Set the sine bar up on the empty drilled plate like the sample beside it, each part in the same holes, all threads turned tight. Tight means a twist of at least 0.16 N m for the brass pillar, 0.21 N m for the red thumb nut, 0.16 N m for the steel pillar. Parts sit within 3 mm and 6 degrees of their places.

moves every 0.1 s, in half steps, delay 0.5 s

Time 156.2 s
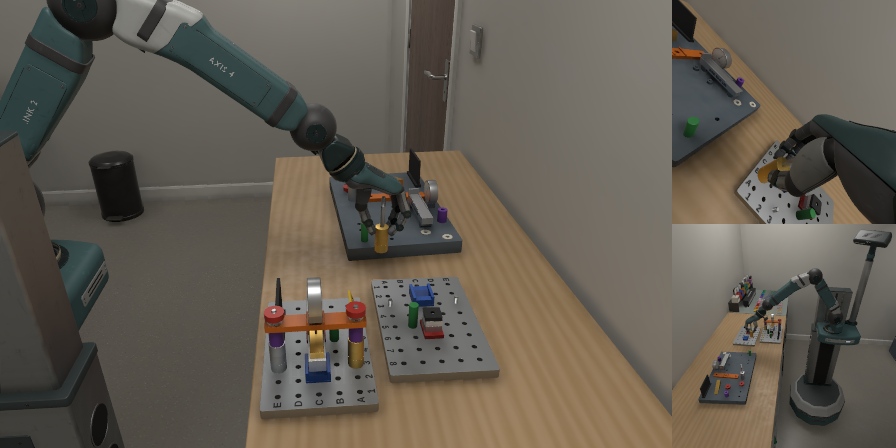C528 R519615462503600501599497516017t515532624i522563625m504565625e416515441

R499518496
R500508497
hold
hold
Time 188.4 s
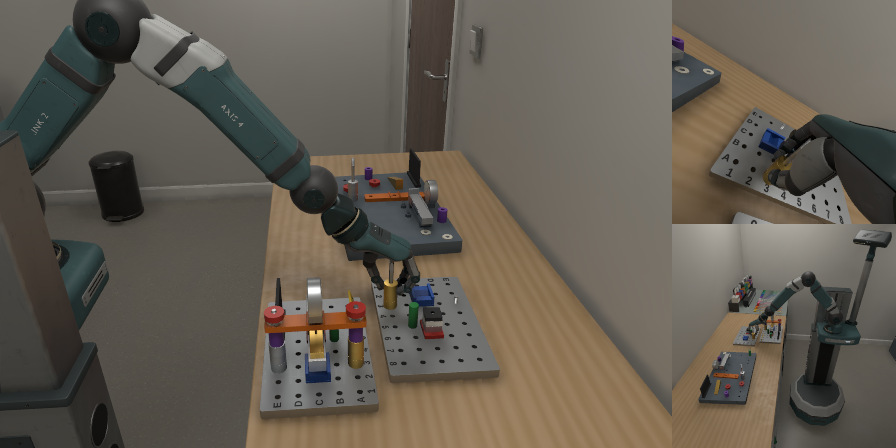C528 R521634446506598517598497483016t515533624i521562625m504566625e426522436

hold
R497498494
hold
R499498499500500500500t509520493m500489496
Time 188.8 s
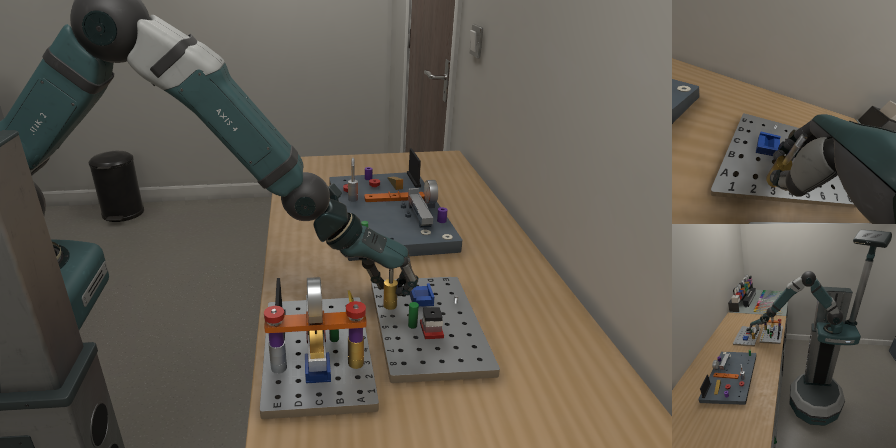C528 R521634446515594530593497464015t512534623i522561625m505567625e425522435

hold
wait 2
Rt501518493i498487495m500488497
Rt501517494m500489497
Rt500508497i499494498m500495498
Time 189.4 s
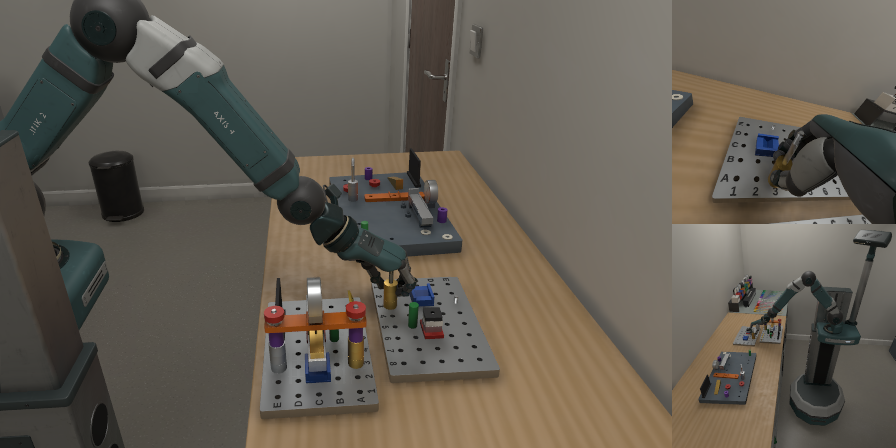C528 R521634446518593533592497460015t512534623i523561625m504568625e425521435

Rt501500500i501500500m500501500
Rt500498500i501502500m500503500
Rt500496500i500504500m500504500
Rt498490500i499509499m500507499
Rt497489501i499510500m500506500
Ri499508500m500501501
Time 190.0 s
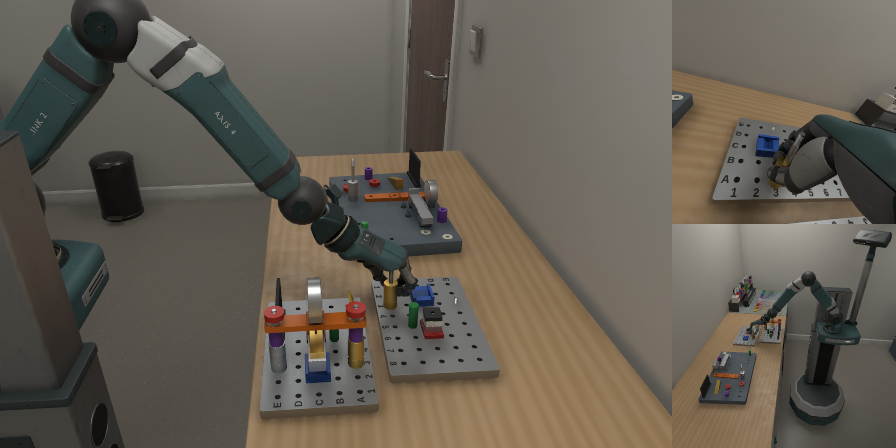C528 R521634446518593533592496460013t519536624i522560625m504567625e425522435

Rt498496500i499502500m500496500
R500494500
R499482496i500498500m500498500
R499466496t499500500
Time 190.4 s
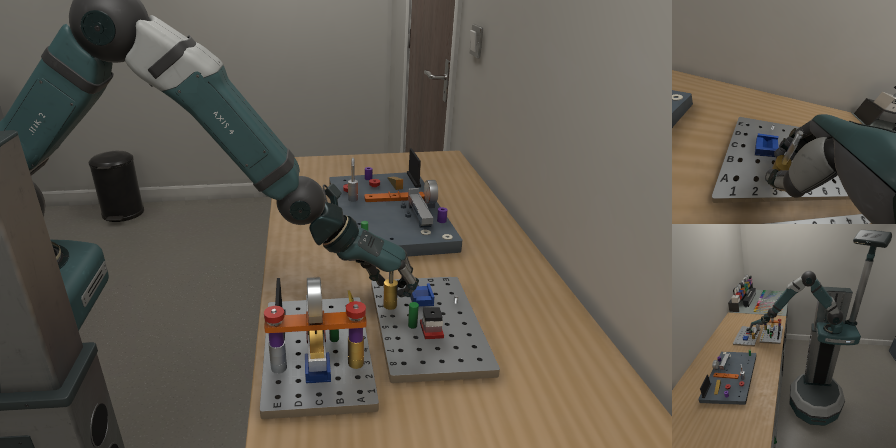C528 R521633446518593533592497460027t518529624i522568625m504573625e425521435

R499450499
R500432508500498500500
R499416520499496501500
R496410538497490503500
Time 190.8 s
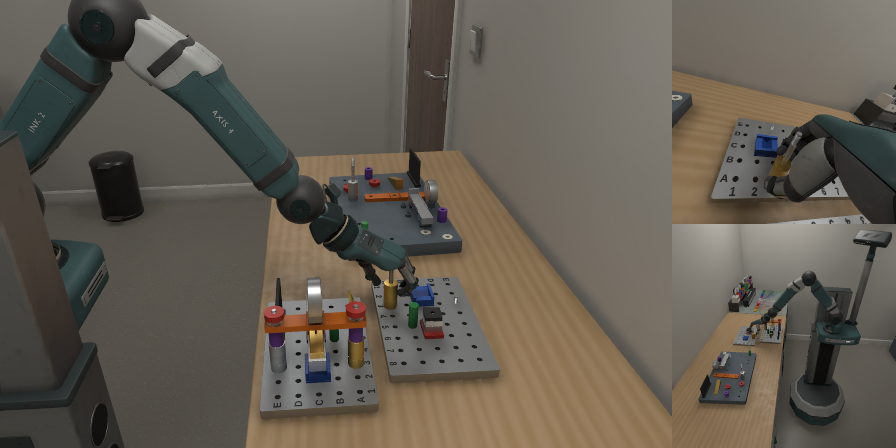C528 R521632446518593533592496460034t516523624i521572625m504571625e425521435

R494414559494482503500
R493432582491476502500
R490456594491472502500
R490476603491472502500
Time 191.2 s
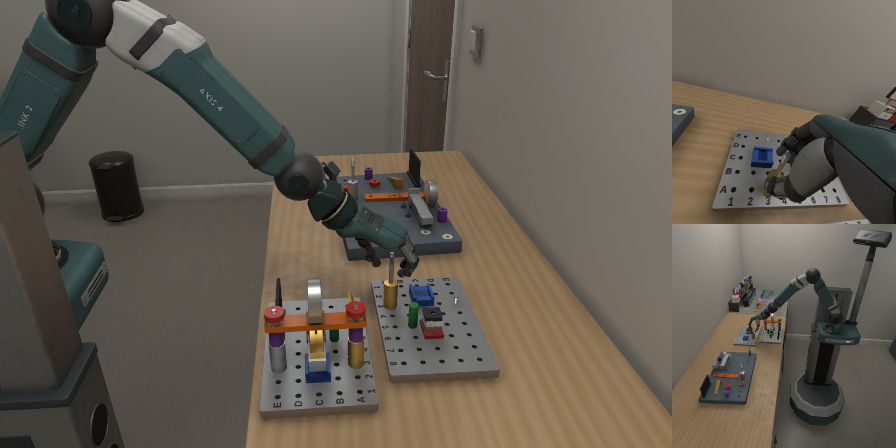C528 R521621446518593533592496461033t515523624i521571625m504571625e419517435

R488488604491470502500
R488496604490470501500
R487498605490470501500
R487498608490470501500
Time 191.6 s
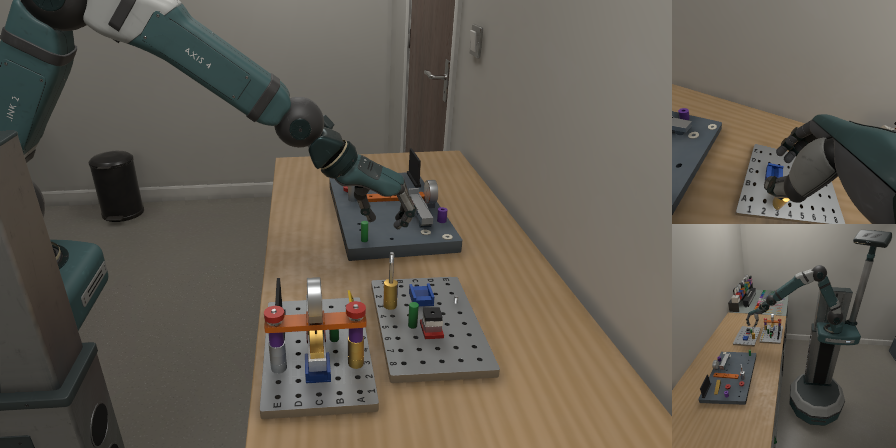C528 R519605460512595530596496474033t515523624i521571625m504571625e410511438

R487496608492470500500
R485496607490470498500
R485496607490468498500
R485498610490468498500
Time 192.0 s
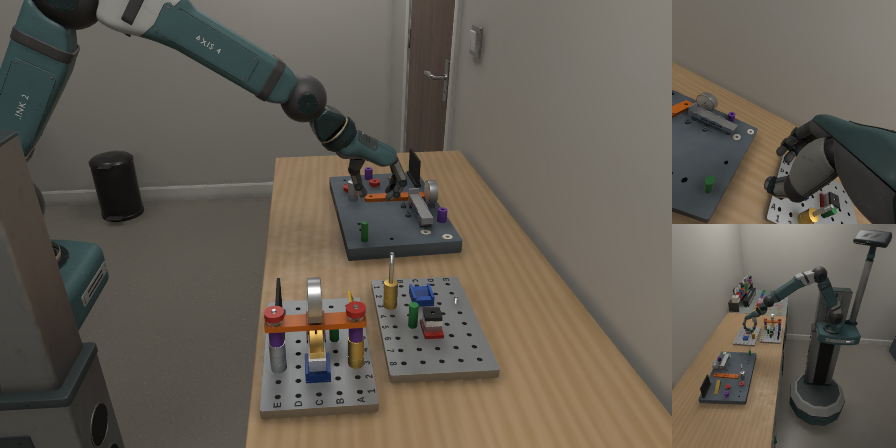C528 R517602480505597525600496496033t515523624i521571625m504571625e410512444

R485498610492470497500
R485498612492470497500
R484496614490468495500
R484498614490468495500
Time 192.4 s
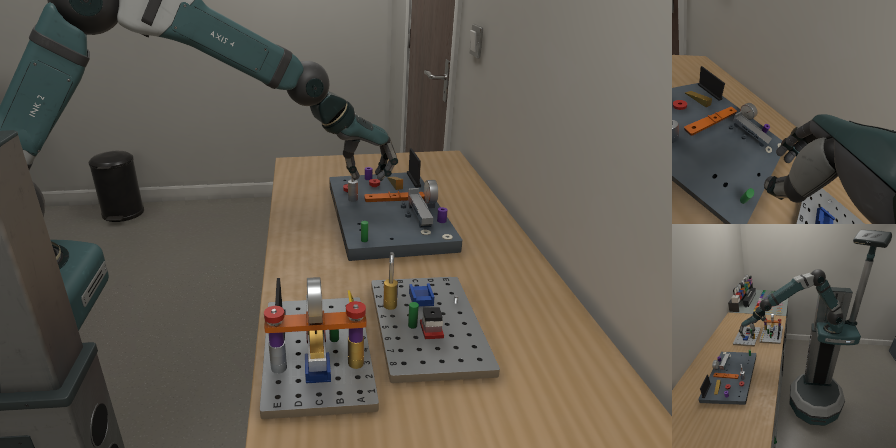C528 R514602502500598518598497518033t515523624i521571625m504571625e412514451

R484502614492470494500
R483508604493472495500
R485516591495476494500
R488526564496484496500
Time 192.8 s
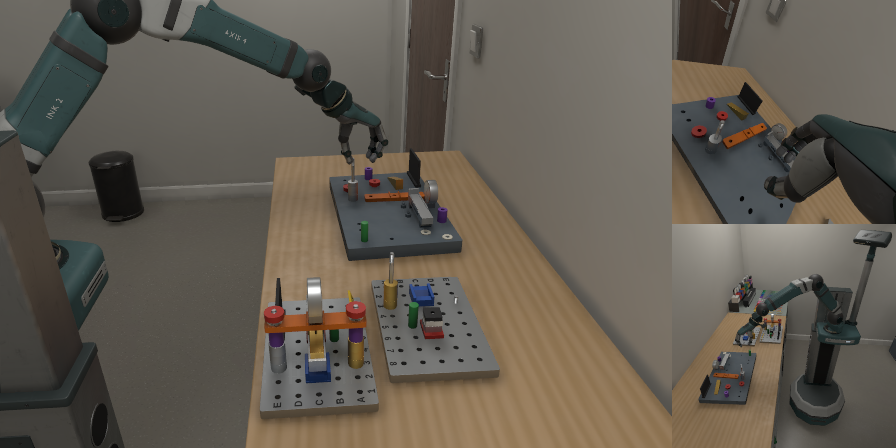C528 R511601524499599510591497540033t515523624i521571625m504571625e415519460

R492534534499492499500
R498530513
R498520504501500499500
R499508501
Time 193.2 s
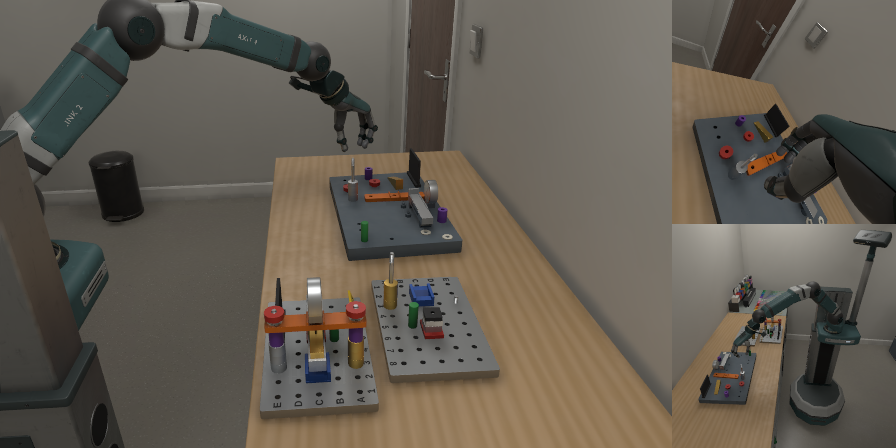C528 R508602546501600503580497559033t515523624i521571625m504571625e419527471

R499502499
hold
hold
R500502500
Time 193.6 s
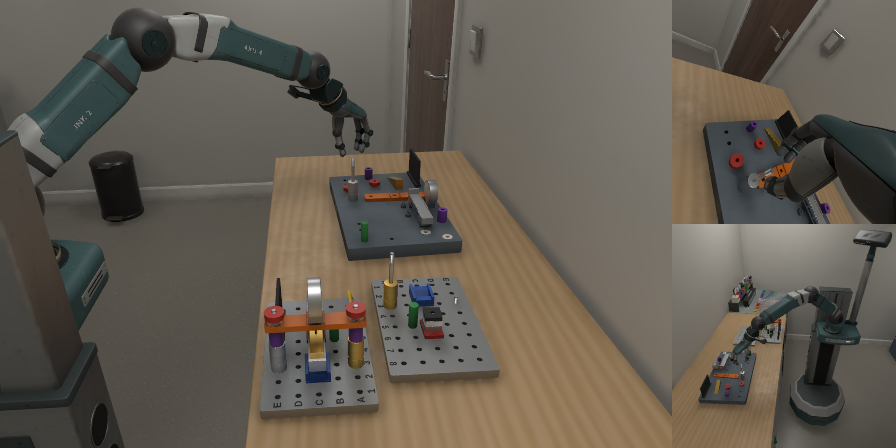C528 R507608553502600502577497564033t515523624i521571625m504571625e421533476

R503512500
R504524499
R503538500
R500548500
R499554499
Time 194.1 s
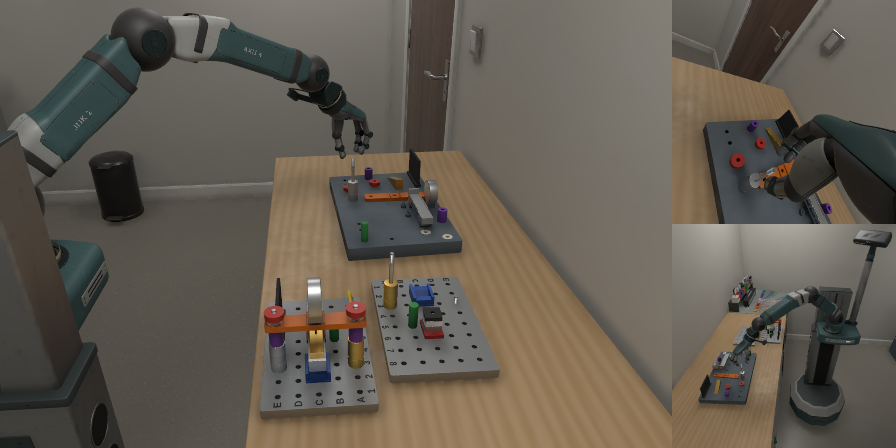C528 R507609553503600502577496564033t515523624i521571625m504571625e421533476

R500554500
R500548500
R500542500
R499532499
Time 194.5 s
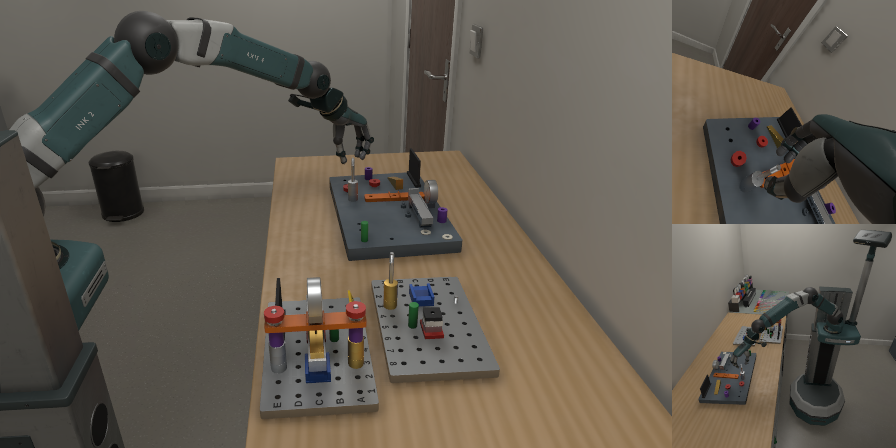C528 R508614553503600502577496564033t515523624i521571625m504571625e422534477

R499522499
R500510500
hold
hold
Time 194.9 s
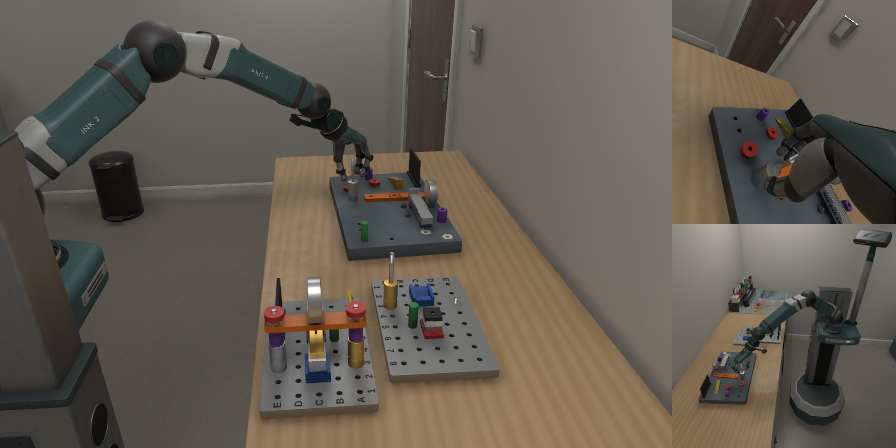C528 R508625553503600502577497564033t515523624i521571625m504571625e424538479

hold
Rt500504500i500496500m500495500
R500500500
Rt500504500i500496500m500494500
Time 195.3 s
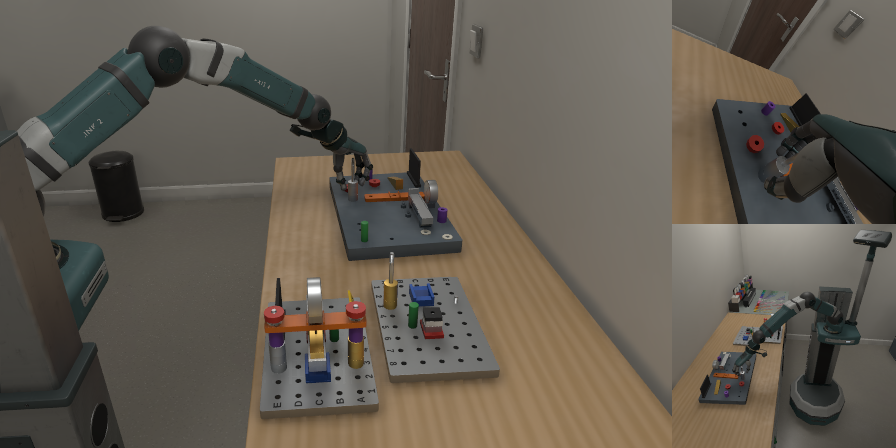C528 R507630553503600502577497564033t515523624i521571625m504571625e425540479

Rt500503500i500496500m500494500
Rt500503500i500496500m500494499
Rt500503500i500495500m500500499
Rt500499500i500495500
Rt500502500i500499500m500498500
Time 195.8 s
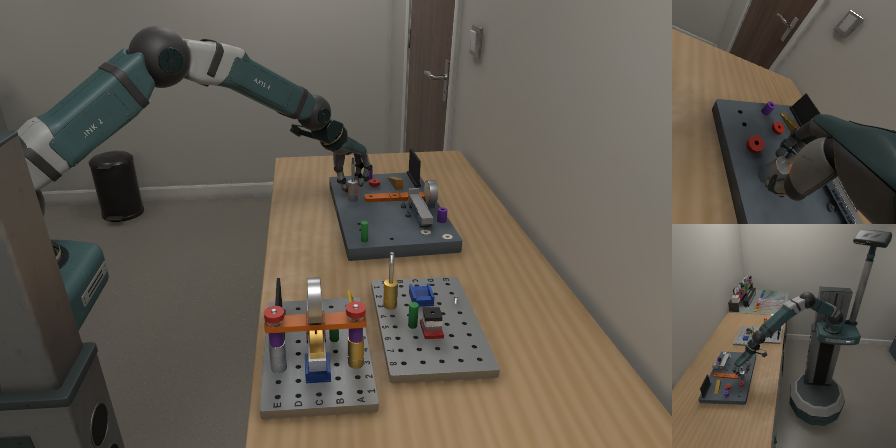C528 R507630553503600502577496564026t515526624i521567625m504567626e425540479

Rt500509498i499495498m500495499
Rt501511497
R500494500t500509498
R500484500t500510497i500495498
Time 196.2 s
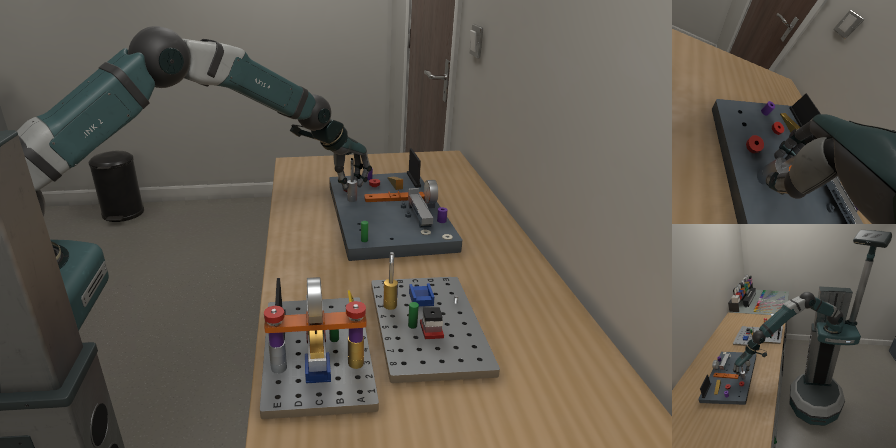C528 R507630553503600502577496564020t516528624i521563626m504564625e425540479

R505474490500502500500t501511497i500493498m501495499
R512470471500504500500t501513496i500492497m501495498
R520470447500508500500t501514495i499491497m501494497
R530476428500512500500t501516495i499490497m500493497
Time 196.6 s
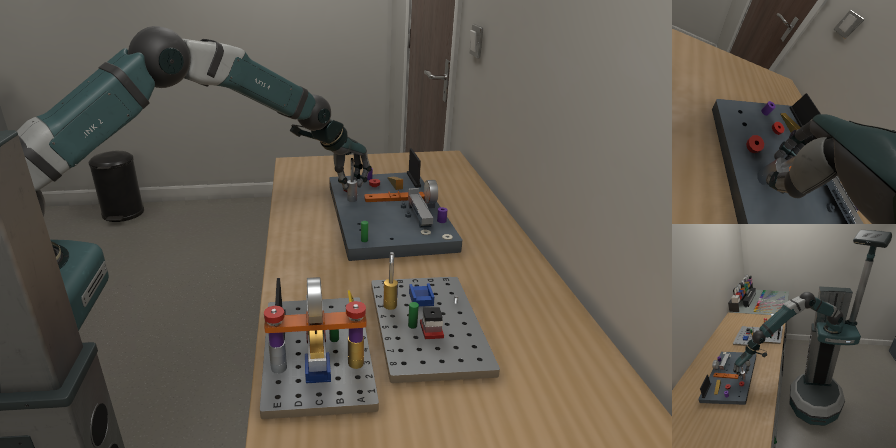C528 R507630553503600502577497564018t516530624i521562625m503563625e425540479

R536482411500516500500
R539490403500516500500
R540494400499516501500
R541494399499518501500
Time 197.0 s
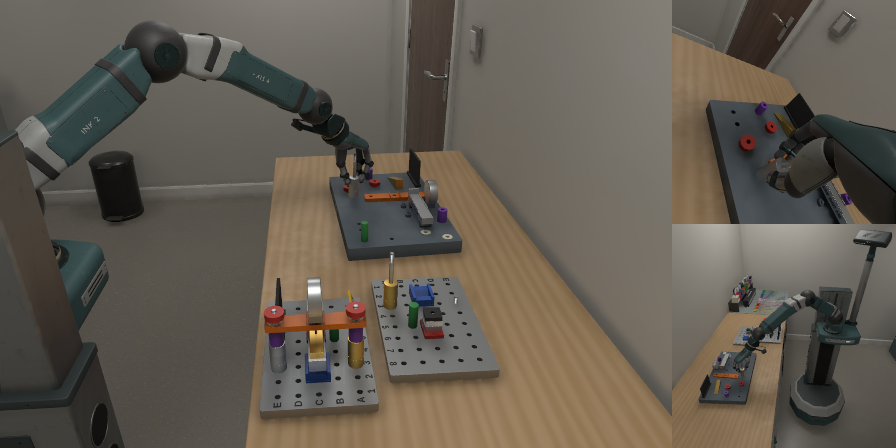C528 R509625549503600502578497562017t516530624i521562625m504562625e424538478

R543494398500518500500
R541494396500518500500
R541494396500518500500
R541496396500518500500
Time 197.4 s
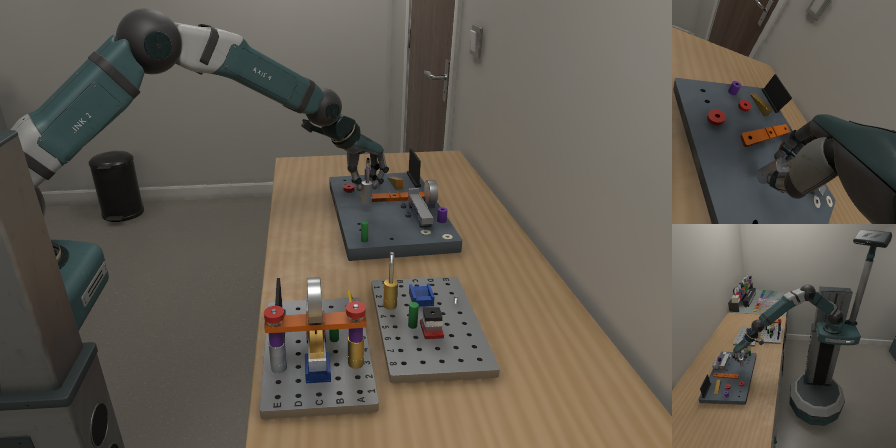C528 R517622531503600502585496553017t516530624i521562625m503562625e425532470

R541496399500516500500
R541494399500516500500
R541494396500518500500
R541494396500518500500
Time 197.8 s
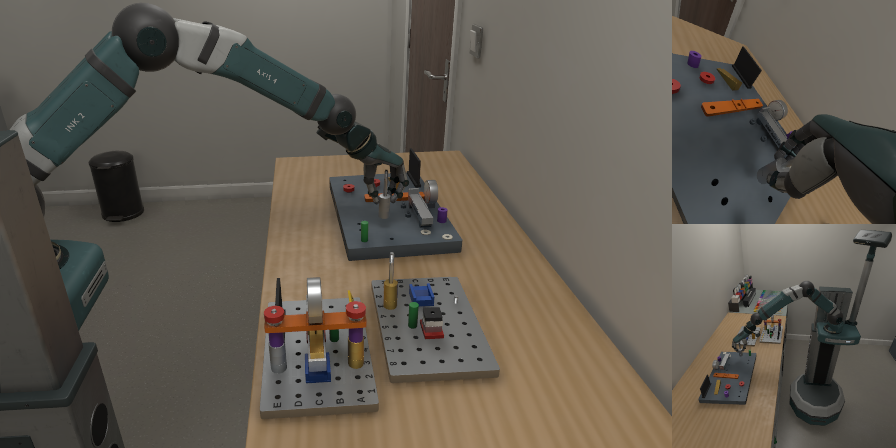C528 R525621510503600502591497541017t516530624i521562625m503562625e427530461

R540496397500516500500
R541496396500516500500
R540498397500516500500
R540500397500516500500
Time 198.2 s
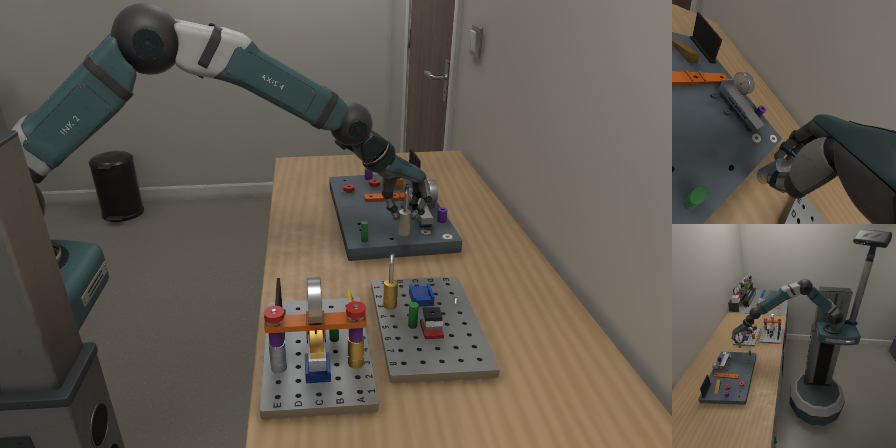C528 R534621489503600501596497529017t516530624i521562625m503562625e430529453

R538506404500516500500
R533514417500514500500
R522522440499508499500
R512530468499504499500t500516495
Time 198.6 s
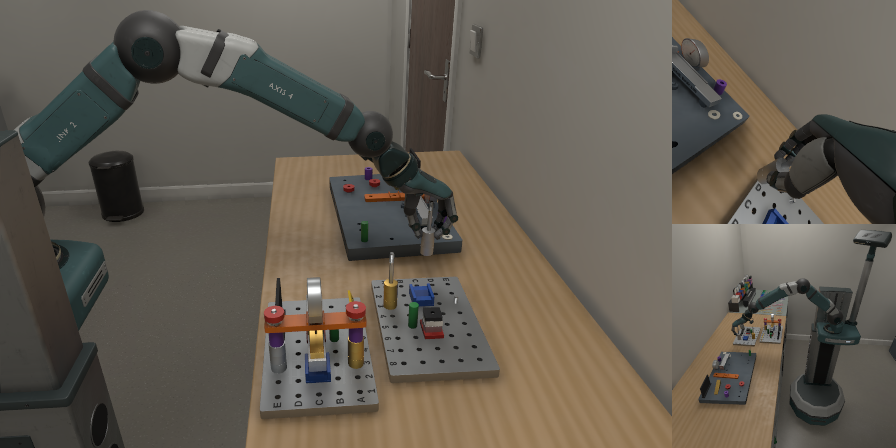C528 R542620467503600501599497517017t516530624i521562625m503562625e433531446

R504530486
R502518496
R499508499
hold
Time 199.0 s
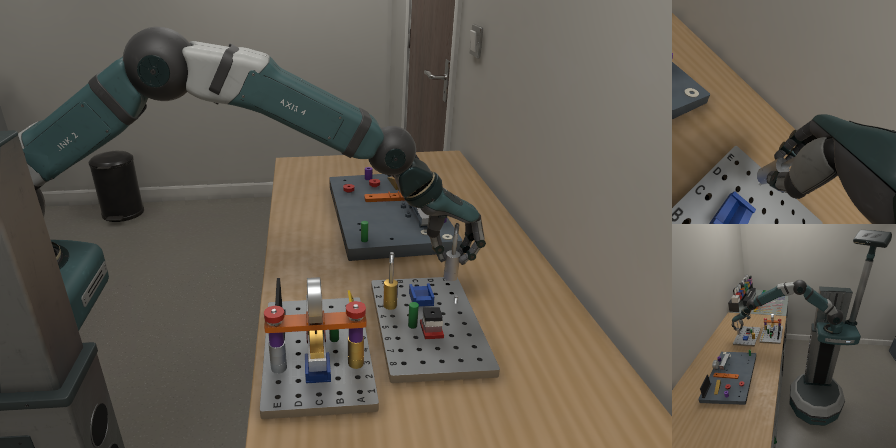C528 R550622449502600501600498506017t516530624i521562625m503562625e438536439

hold
hold
hold
hold
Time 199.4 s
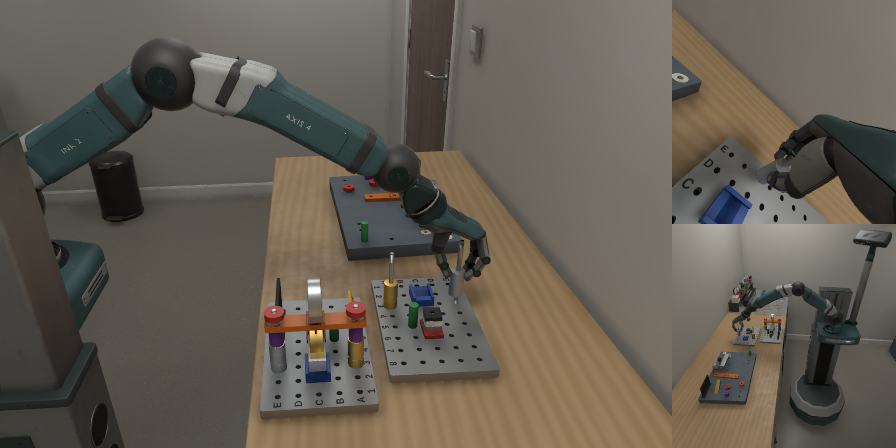C528 R551628446503600500600497505017t515530624i521562625m503562625e441539437

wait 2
R500500500
R501500501499498499500
hold
R500500503497498500500
R499500501497498500500
R500500503497498500500
R501498501499498499500
R501500501499498499500
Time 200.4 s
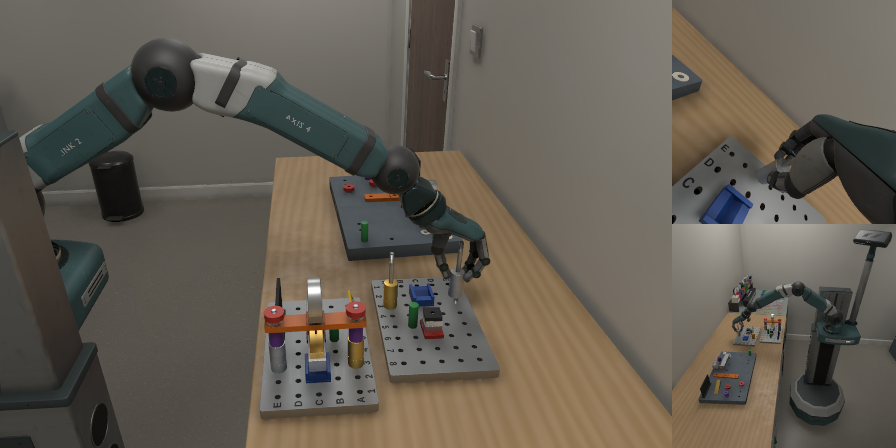C528 R551628447503600500600497505017t515530624i521562625m503562625e441539437

R500504500
R500508500499498501500
R500508500
R500508500500500500500
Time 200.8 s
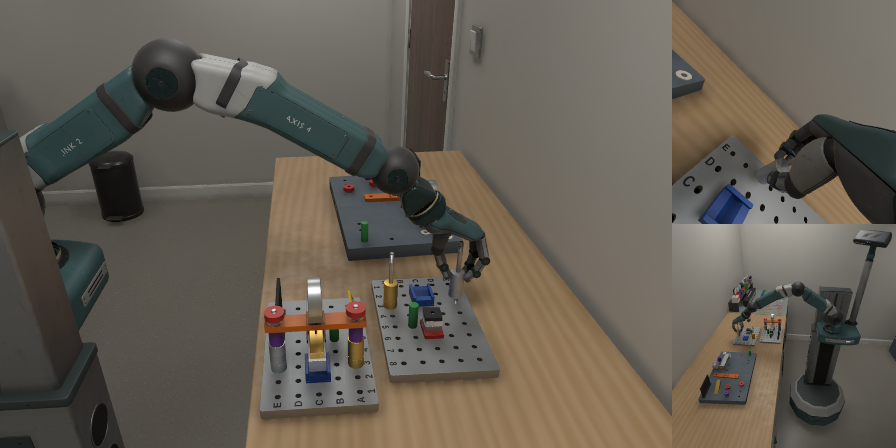C528 R551629447504600499600497507017t515530624i521562625m503562625e441539437

R497510500
R497508500
R500504500
hold
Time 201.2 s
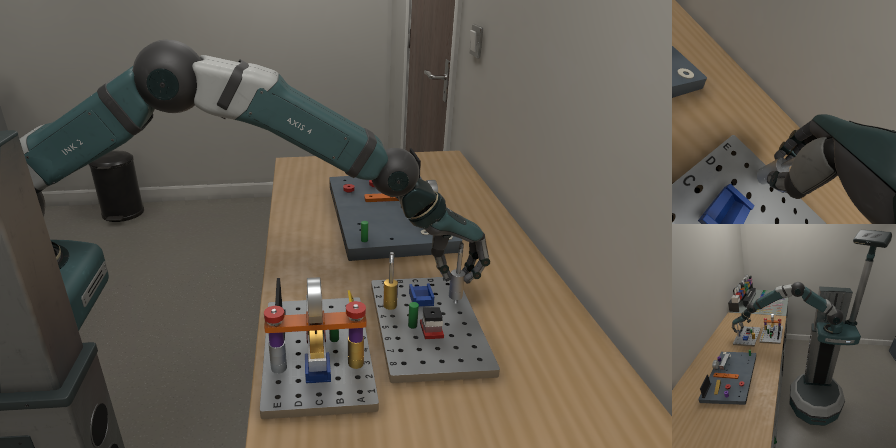C528 R551630447504600498600496509017t515530624i521562625m503562625e441540438

hold
R499502499t500511497i500493498m501494498
Rt500504499i500498499m500498499
Rt500499500i500501500m500501500
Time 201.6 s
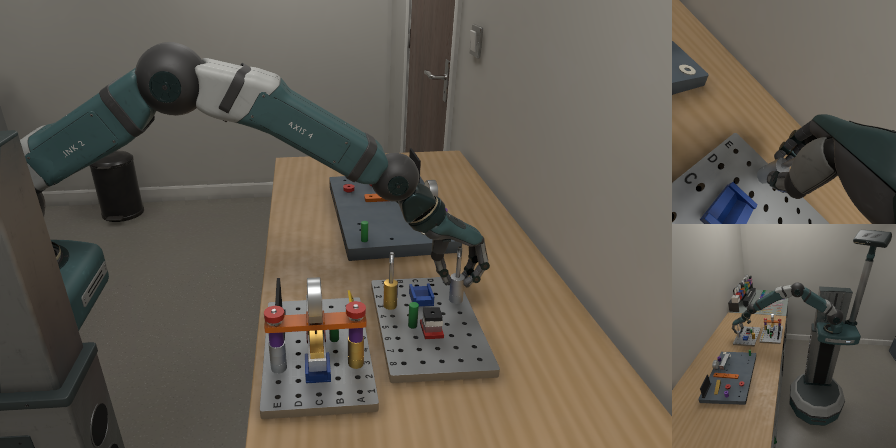C528 R551632447504600498600496509017t515531624i521562625m503563625e442541438

Rt500497500i500503500m500503500
Rt500496500i500504500m500504500
hold
Rm500502500
Ri500502500m500502500
R499500501t500499500
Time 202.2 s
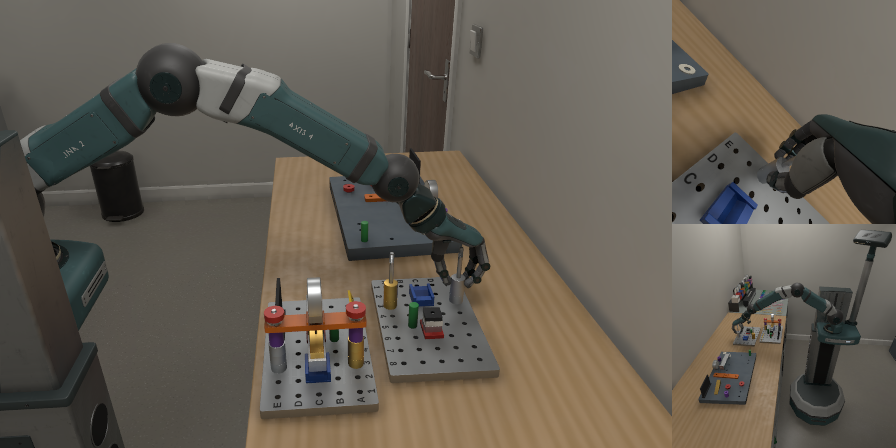C528 R551632447504600498600496509020t516529624i521564625m503564625e442541438

R487502501501504504500
R478502496505508509500m501501500
R483502481504508507500t500499501
R489502467501506504500m501497499
R492502461500506503500i498493499m500495499
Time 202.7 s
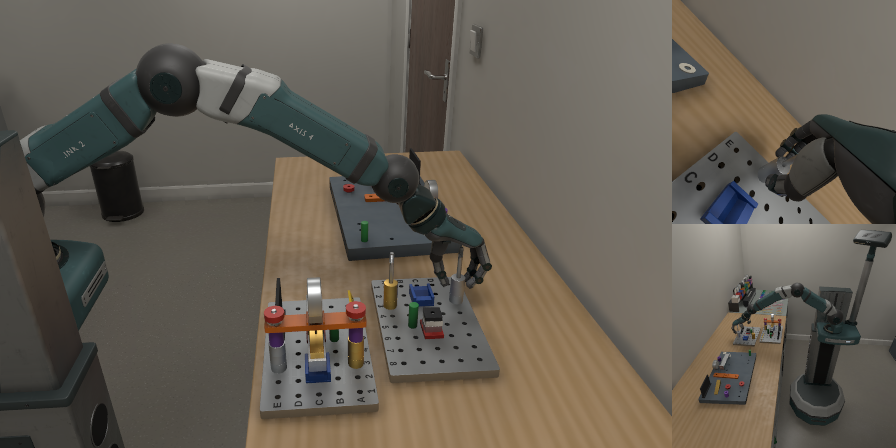C528 R551632447504600498600496509027t515526624i521568625m503568625e442541437

R498502467500506500500i498489499m500498500
R525502486500502500500i499488499
R549500507i500495499m500501500
R540502521500496500500i500501500
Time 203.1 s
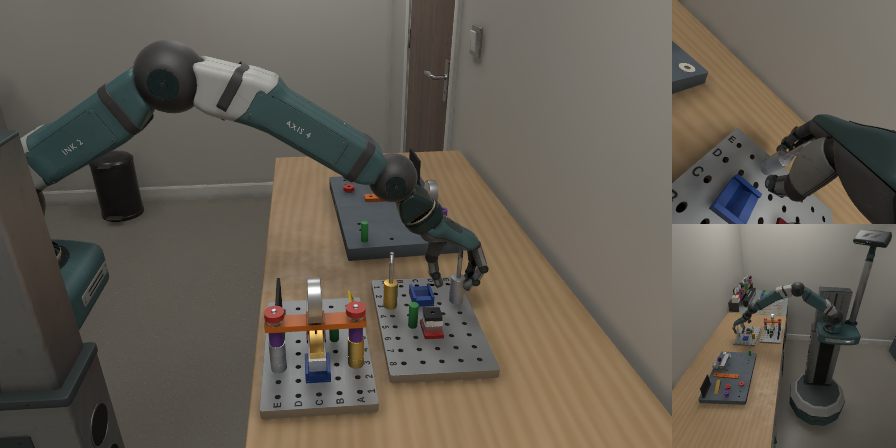C528 R548632445500600500600500504034t515525624i523576626m504572626e441540437

R513500529500494500500i500503501
R497496535499494499500i500503501
R498498540501494499500
R501498540500496500500t505503499
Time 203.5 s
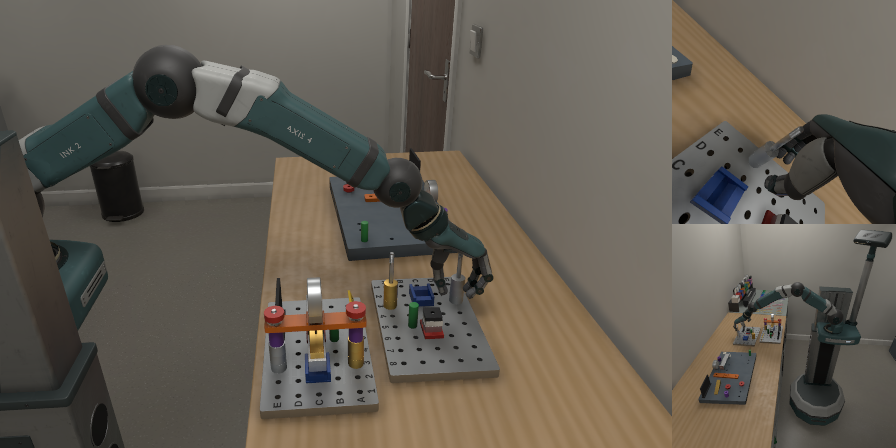C528 R551632441499600500600501502028t515524625i521566625m504568625e442541435

R497498535500496500500t506507499
R472500525500496500500t504507499
R447500518t500502500
R460498501t499499500
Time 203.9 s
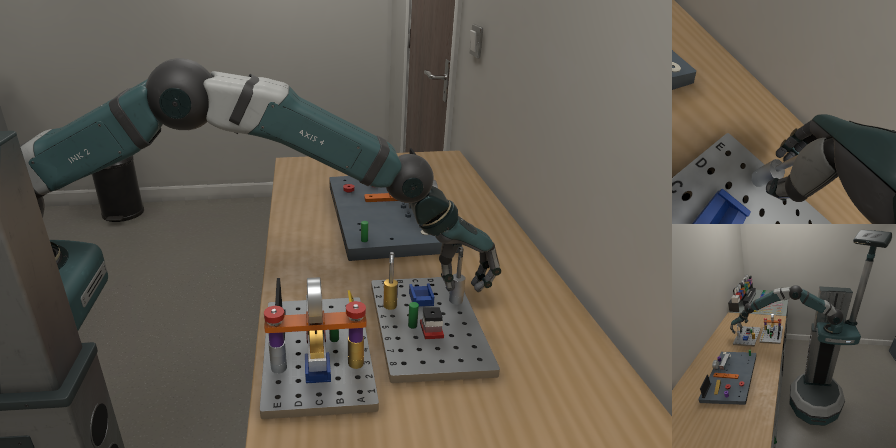C528 R554633446499600500600501505034t511520625i521568626m504569625e445546437

R488498481500502500500
R505502466500506500500t499499500
R504500459500506500500m499499500
R500502452500508500500
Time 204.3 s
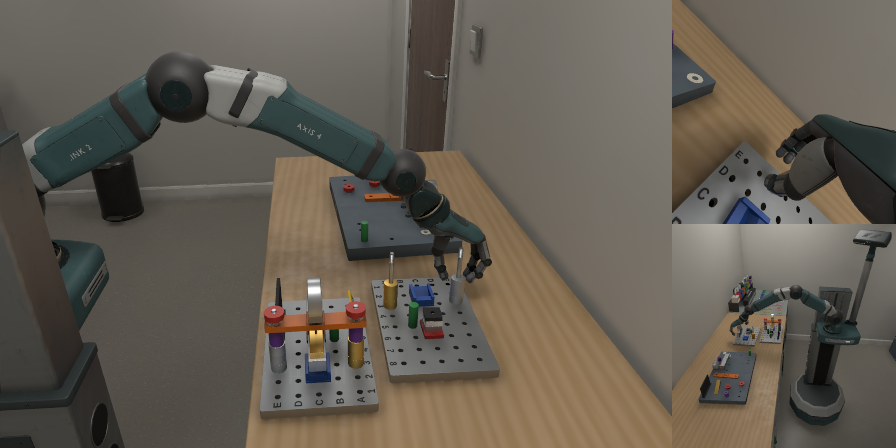C528 R550633453499600500600501509028t517526624i521569626m504569625e444544440

R497502449501508501500m498490498
R494502454500508503500i499496499m499490498
R498502462i499491498
R524502482i499489498m501500500
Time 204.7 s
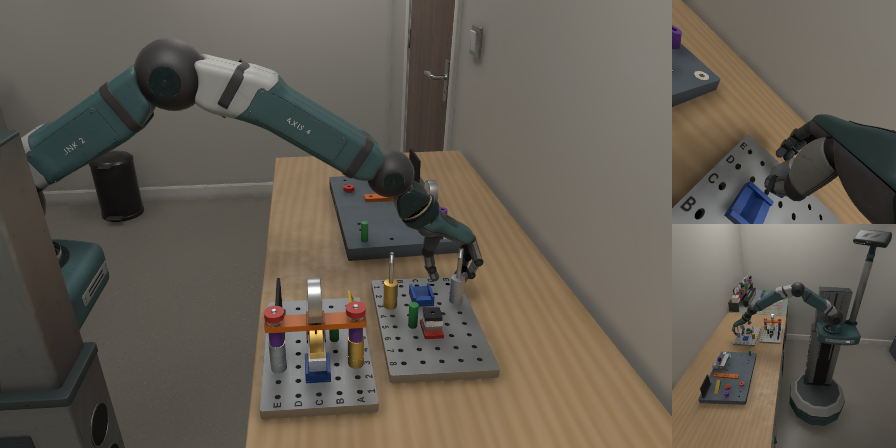C528 R548632450500600500600500507032t516525624i521569626m505575626e441539439

R549500504i500495499m501502500
R540502521500498500500i500500501
R512500532500494500500i500502500
R496498538499494499500i500502500
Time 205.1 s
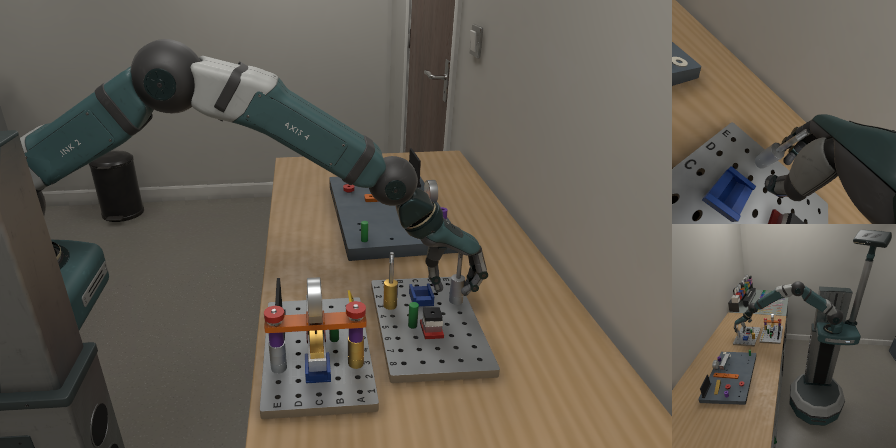C528 R548632442500600500600500502031t515525624i521574626m503567625e441539436

R496498541501494499500
R501498540501496499500t506504500
R498498534500496500500
R472500525500496500500t504506499
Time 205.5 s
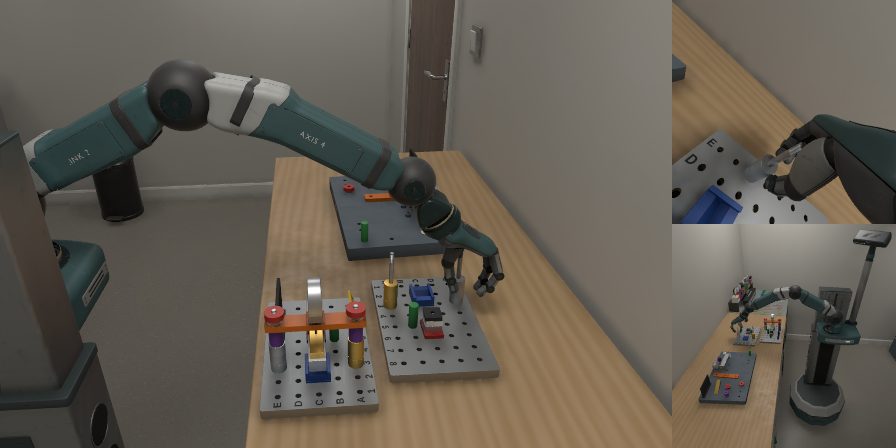C528 R555633443499600500600501503029t514524624i521568625m504569625e445546435

R448500517500496500500t500501500
R459498499500500500500
R487498479500504500500t498499500
R505502466500506500500
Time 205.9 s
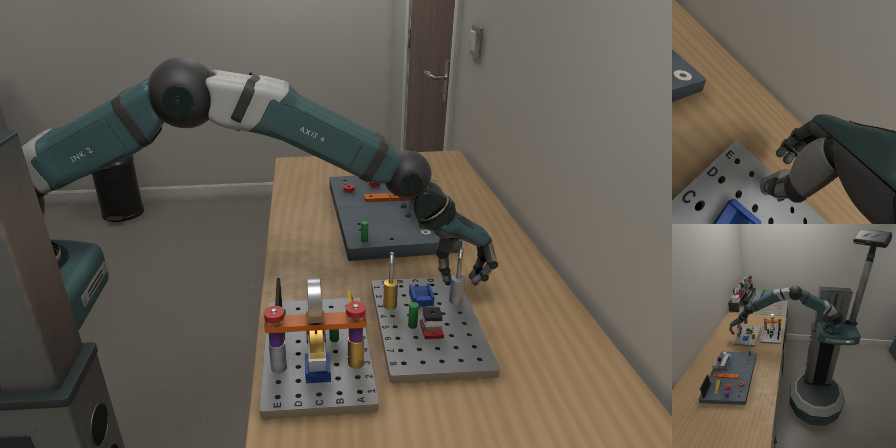C528 R554633451499600500600501507031t515523625i521569625m504569625e445546439

R505502458500506500500
R501502451499508501500
R497502449500508503500m498491498
R494502454500508503500m499490498
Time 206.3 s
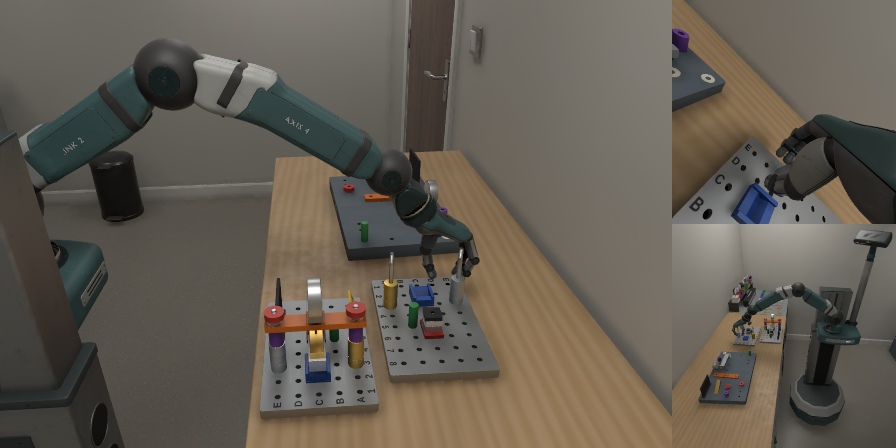C528 R547632453500600500600500508029t516525624i521569625m505569625e441539440

R496502463i499491499m499496499
R522500483500502500500i499490499m500501500
R549500504
R541502522500496500500i500499500
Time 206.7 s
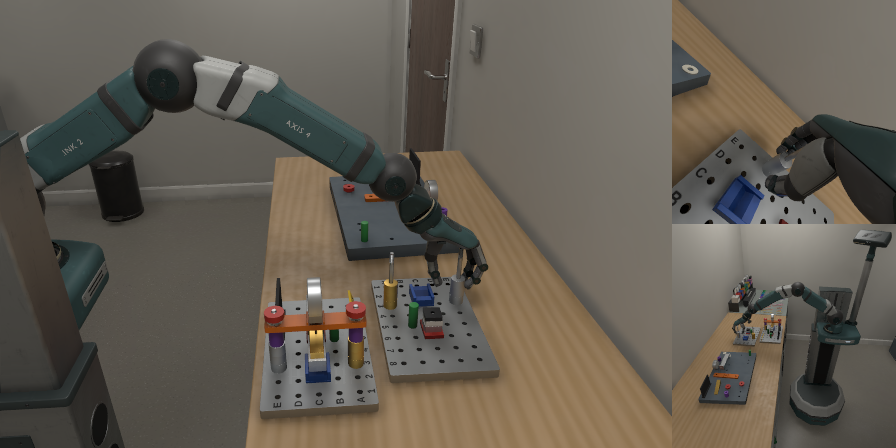C528 R548632446500600500600500505034t515525624i522575626m504573626e441539437

R514500533500494500500i500502500
R498498537500494500500
R496498538501494499500t504501500
R501498540t506504500
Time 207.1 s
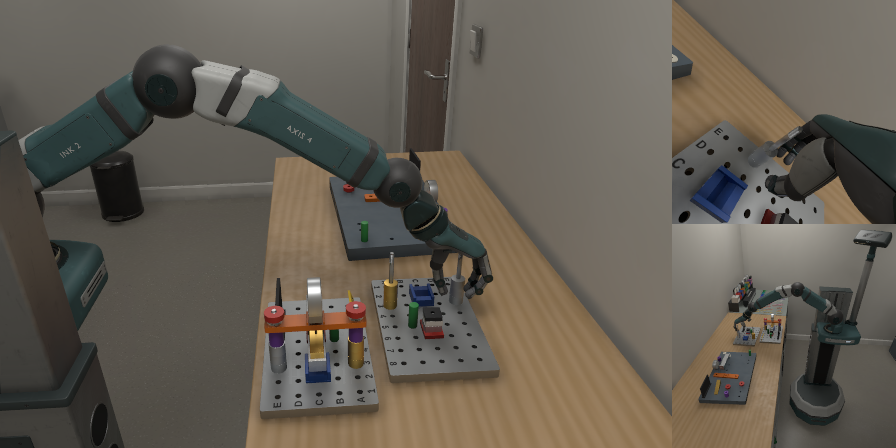C528 R551632440499600500600501502028t515525624i521568625m504568625e442541435

R497498535501496499500t507507500
R472500525500496500500t504506499
R448500517500496500500t500501500
R459498499500500500500
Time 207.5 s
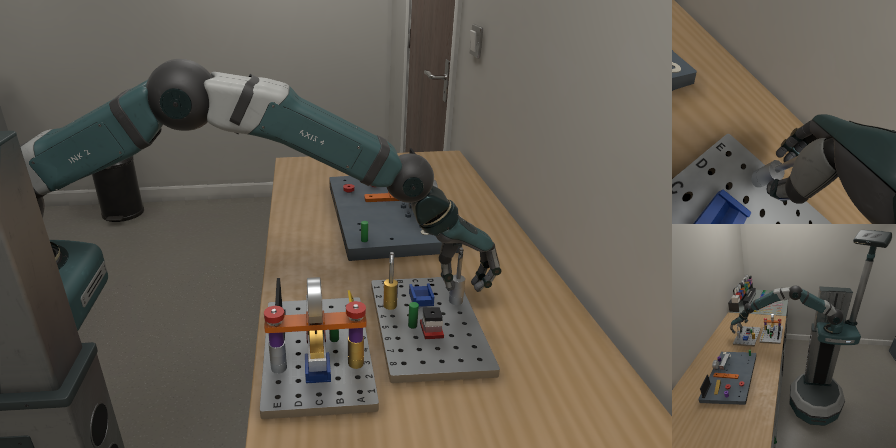C528 R554633446499600500600501505034t510520624i521569625m504569625e445546437

R487500479t498499500
R505502466500504500500
R505502458500506500500
R500502449501508501500m499496500
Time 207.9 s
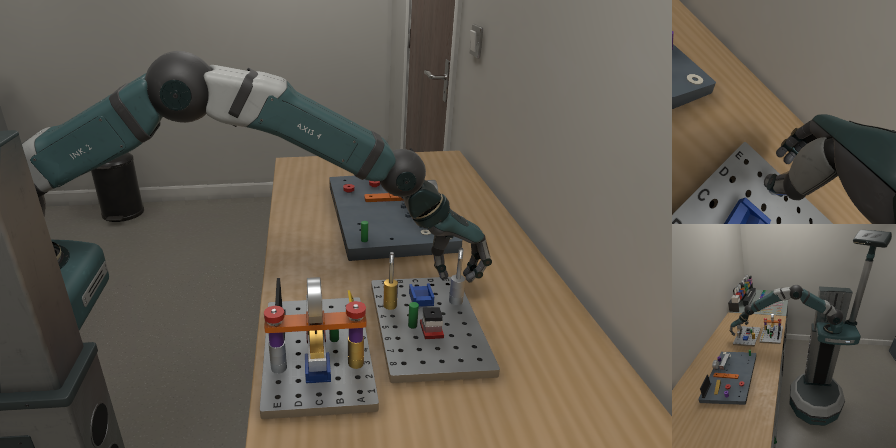C528 R551633453499600500600501509028t517526624i521569625m504569625e443544440

R497502449500508503500m499491499
R494502454500508503500m499490498
R496500463i499491499m500496499
R524500484i500490499m500501500
